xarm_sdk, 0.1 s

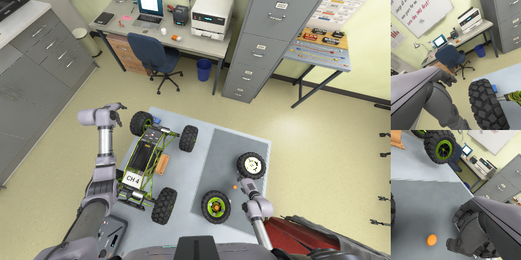R 179 -302 837, 0 -1 -100, 99 17 0, 36, tips 15 21 124, 23 72 125, 5 73 125, -11 40 66, -27 38 59. L 593 424 1073, 0 0 -100, -100 0 0, 96, tips 15 12 123, 26 -105 124, 5 -106 125, -16 -106 122, -40 -102 103. Base. Camera 216 -2 1773, 36 -1 -93, -4 -100 0
right.set_servo_cartesian([179.1, -301.7, 837.2, 179.9, 0.4, 99.5])
right.set_gripper_position(321)
right.move_thumb(14.6, 21.2, 123.9)
right.move_index(22.8, 72.2, 125.0)
right.move_middle(5.0, 72.6, 124.9)
right.move_ring(-11.3, 40.2, 66.0)
right.move_little(-27.1, 37.7, 59.1)
left.set_servo_cartesian([592.6, 423.9, 1072.8, -180.0, 0.0, -90.0])
left.set_gripper_position(850)
left.move_thumb(15.0, 12.0, 123.1)
left.move_index(25.9, -105.4, 124.4)
left.move_middle(5.0, -106.2, 125.3)
left.move_ring(-16.1, -106.3, 121.7)
left.move_little(-39.7, -102.0, 103.2)
base.move(0.0, 0.0, 0.0)

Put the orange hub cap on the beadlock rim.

right.set_servo_cartesian([166.4, -293.0, 817.2, 179.8, 0.0, 115.0])
right.set_gripper_position(318)
right.move_thumb(13.9, 21.5, 123.9)
right.move_index(23.1, 71.7, 125.0)
right.move_middle(5.0, 72.7, 124.8)
right.move_ring(-11.4, 40.2, 65.4)
right.move_little(-27.2, 38.0, 58.7)
left.set_servo_cartesian([592.5, 424.0, 1072.8, -180.0, 0.0, -90.0])
base.move(0.1, -0.1, 0.0)
